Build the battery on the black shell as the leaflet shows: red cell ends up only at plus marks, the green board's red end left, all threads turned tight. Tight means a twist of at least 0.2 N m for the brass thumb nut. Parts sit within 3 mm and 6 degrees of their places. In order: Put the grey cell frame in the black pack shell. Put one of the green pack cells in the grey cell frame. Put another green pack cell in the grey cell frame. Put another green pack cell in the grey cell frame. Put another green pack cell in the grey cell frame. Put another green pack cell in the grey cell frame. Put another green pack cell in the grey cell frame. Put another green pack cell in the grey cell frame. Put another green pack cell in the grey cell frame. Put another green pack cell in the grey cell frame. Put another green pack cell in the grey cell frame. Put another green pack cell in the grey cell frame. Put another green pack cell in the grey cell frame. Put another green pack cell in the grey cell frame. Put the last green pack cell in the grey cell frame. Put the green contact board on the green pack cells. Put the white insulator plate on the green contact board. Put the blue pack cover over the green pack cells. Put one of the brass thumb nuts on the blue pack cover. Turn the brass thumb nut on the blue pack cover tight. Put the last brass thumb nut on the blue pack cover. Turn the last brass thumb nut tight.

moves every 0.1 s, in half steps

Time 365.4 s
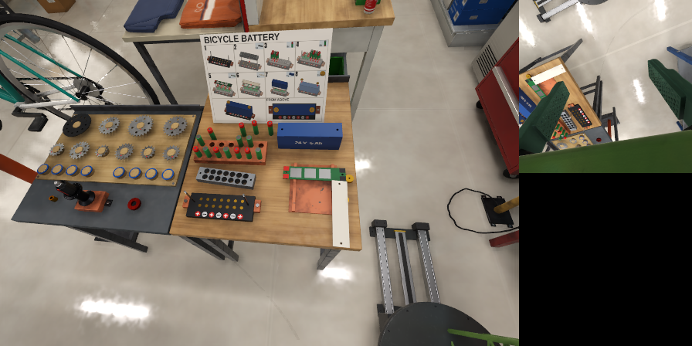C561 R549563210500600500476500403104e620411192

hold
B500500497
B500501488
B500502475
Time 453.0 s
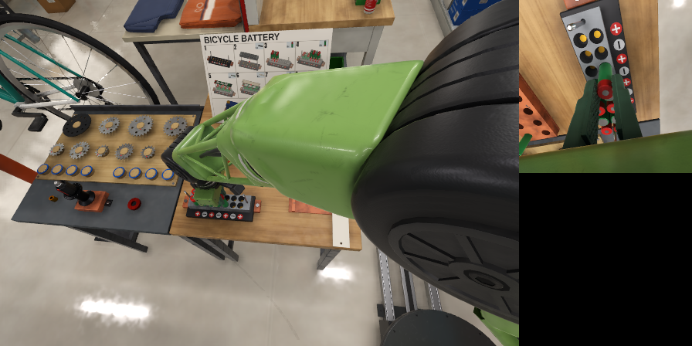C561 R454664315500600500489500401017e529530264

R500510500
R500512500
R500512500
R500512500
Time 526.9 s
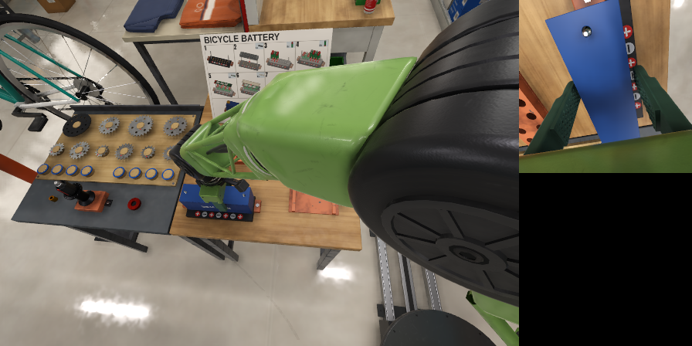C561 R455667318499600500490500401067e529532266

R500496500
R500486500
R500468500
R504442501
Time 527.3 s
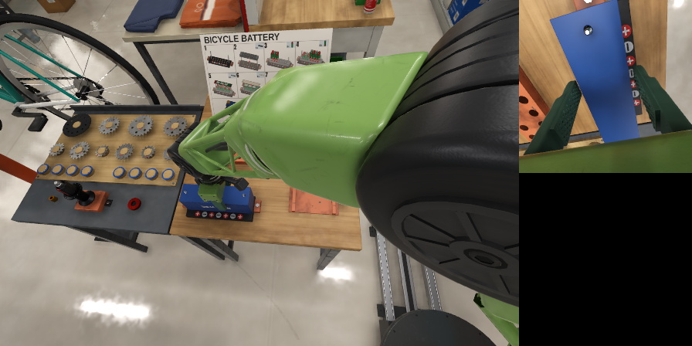C561 R455665318499600500490500401067e530530265

R520430499500500500471
R556454499
R589494499
R607518502
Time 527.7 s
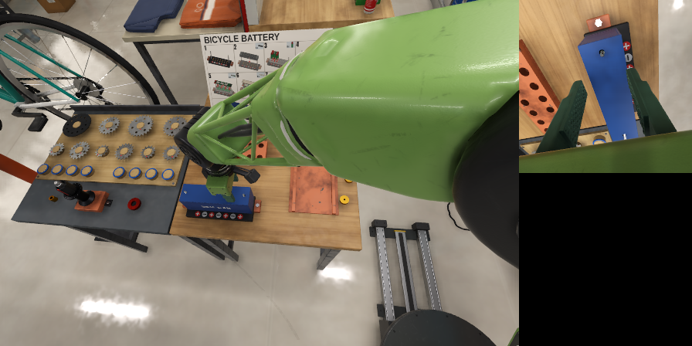C561 R464654318499600500490500401051e540521263

R608522500
R608526500
R609526498
R609526498501502498500
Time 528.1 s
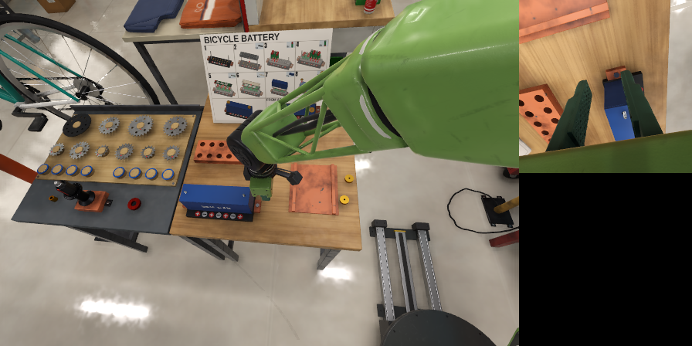C561 R490660318499600500489500401038e551514265

R607524499
R607526499
R608526500
R608524500
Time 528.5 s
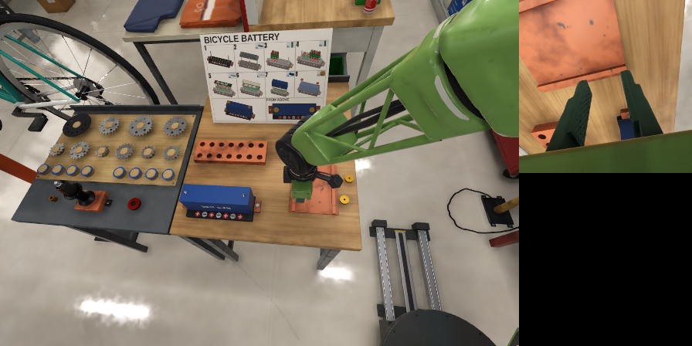C561 R513666318499600501489500401038e561510268

R607526499
R604526499
R598524500
R582524499
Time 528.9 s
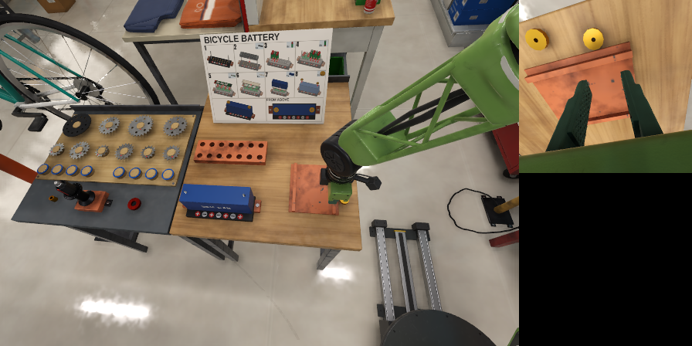C561 R533671318499600500489500401038e571508272

R559526498
R532524499
R512518501
R502512501
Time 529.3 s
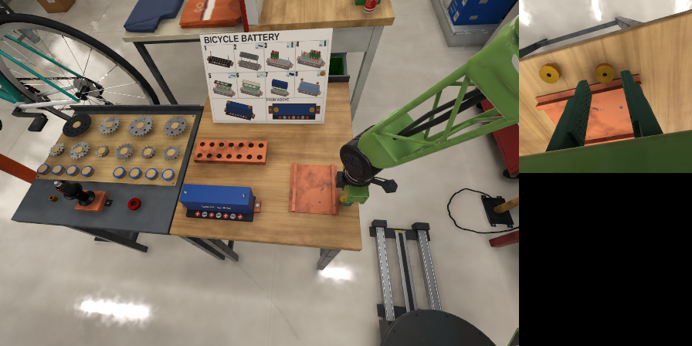C561 R544676318499600500489500401038e574509276

R500506500
hold
hold
R500502500
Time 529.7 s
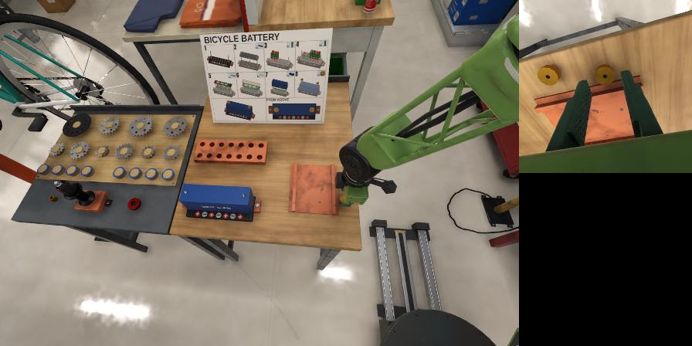C561 R544677318500600500489500401038e573510277

R500510500
R500520500
R500526500
R499528502
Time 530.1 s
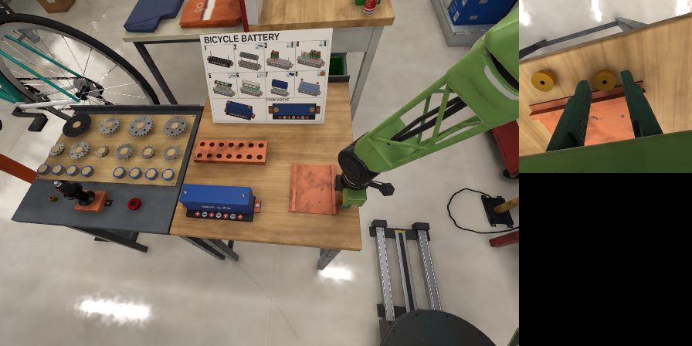C561 R544682318500600500489500401038e571512279

R499524502
R500520500500502500479
hold
R500502500500500500500
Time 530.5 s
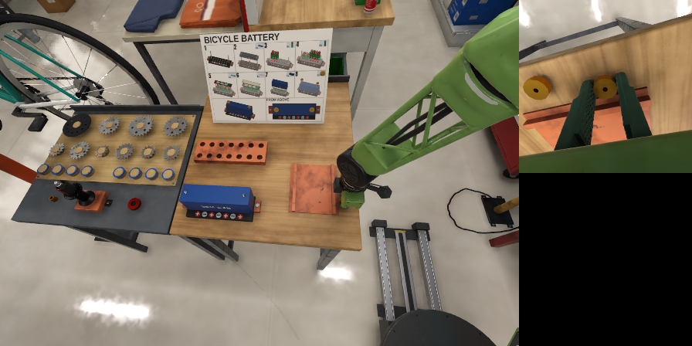C561 R544685318500600500488500401026e569515282

R500500500
hold
hold
R500498500
R500486500
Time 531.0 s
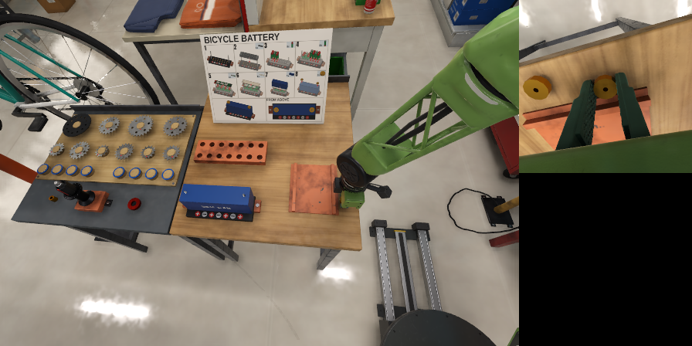C561 R544685318500600500488500401025e569515282

R500470500
R500442500
R497420501500498500500
R484404499500486500500
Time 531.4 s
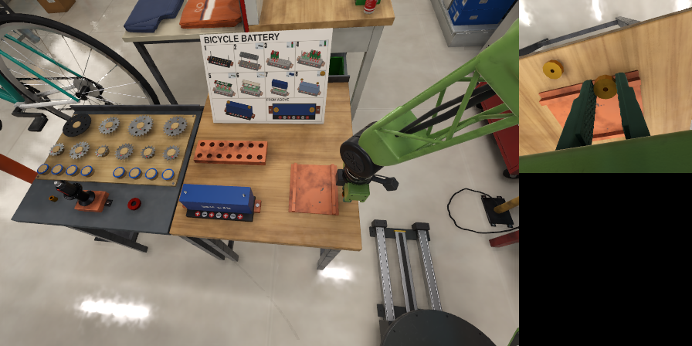C561 R543671318499600501490501401025e575508274

R465406498498470499500
R442432500498450499500
R423462500500434500500
R415482498500428500500
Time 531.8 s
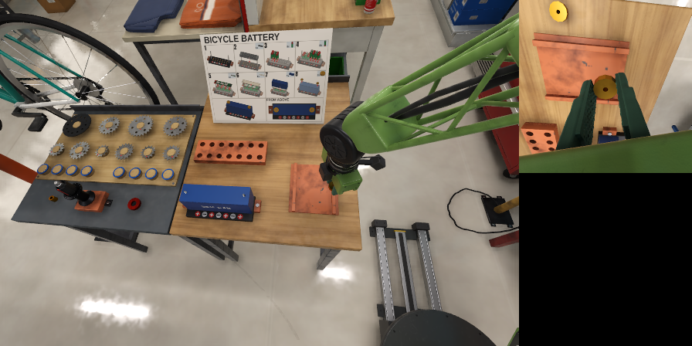C561 R532658318500600500523500403025e575502264

R416484497500426500500
R415488498499426502500
R413490500499426502500
R415488498500428500500
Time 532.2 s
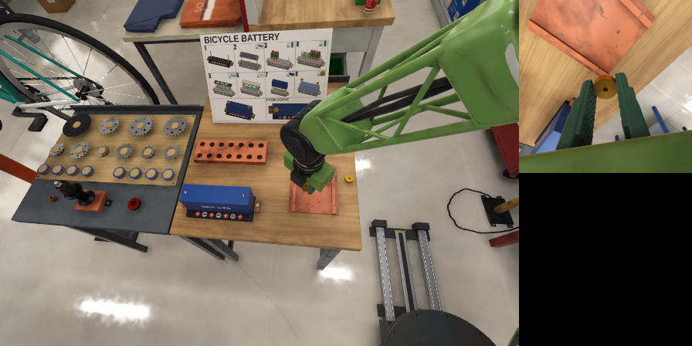C561 R511655317500600499576499435025e566505263

R415486498502428501500
R415488498501426503500
R416488500499426502500
R416486500500428500500
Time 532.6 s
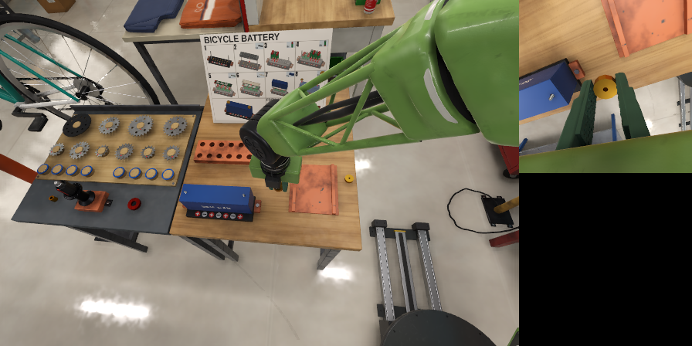C561 R493652317500600500599500484025e557509261

R415488498500428500500
R416490500499428502500
R421490500499432502500
R433494499502442501500
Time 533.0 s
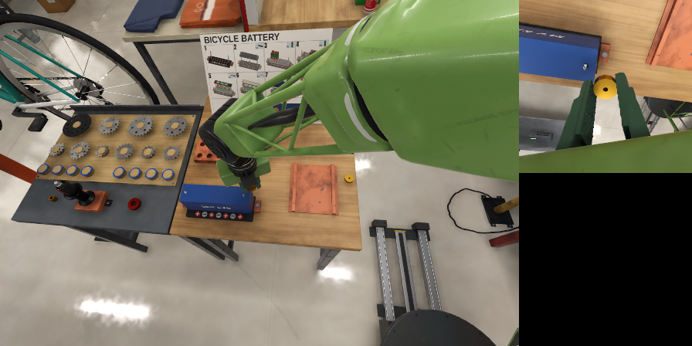C561 R476650317500600499594500535025e548514261

R448502499502454501500
R472510498499474502500
R488516499499490502500
R496512499
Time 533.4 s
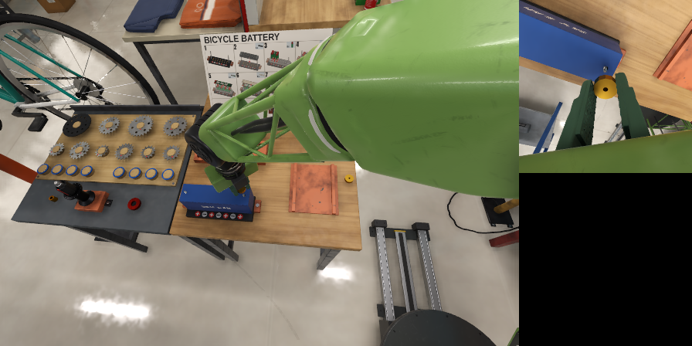C561 R470652317500600499586500551025e543518261

R500504500
hold
R500500500
hold
